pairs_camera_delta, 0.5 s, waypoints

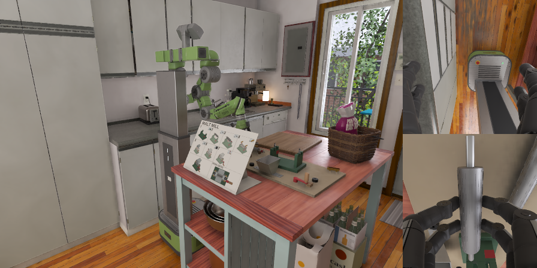R 279 57 1487, 19 98 10, 70 -21 69, 22, tips 19 -18 146, 18 21 147, -18 20 146, -18 -18 146. L 56 -183 2224, 2 96 27, 64 20 -74, 126, tips 18 74 147, 18 -74 147, -18 -74 147, -18 74 147. Base. Camera 566, -2 -96 -27

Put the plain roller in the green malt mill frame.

R: position x=+49 y=-47 z=-61 rotation rx=+3.2 ry=-0.9 rz=+3.0 grip=-15 thumb thumb_x=+0 thumb_y=+34 thumb_z=-20 index index_x=+0 index_y=-50 index_z=-35 middle middle_x=+0 middle_y=-48 middle_z=-33 ring ring_x=+0 ring_y=+45 ring_z=-30 | L: position x=+0 y=+0 z=+0 rotation rx=+0.0 ry=+0.0 rz=+0.0 | base forward=+0 left=+0 turn_left=+0.0
